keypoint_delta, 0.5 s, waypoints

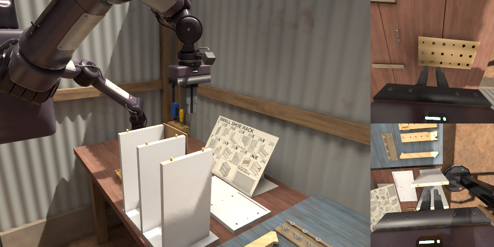R 13 199 739, 1 100 0, -81 1 -59, 7. L -241 619 1339, 0 100 0, -85 0 -52, 20. Base. Camera 711, 0 31 95, 100 -1 0

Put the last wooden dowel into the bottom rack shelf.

R500500500503500503496500497 L503541497500501501500501501 B500500500
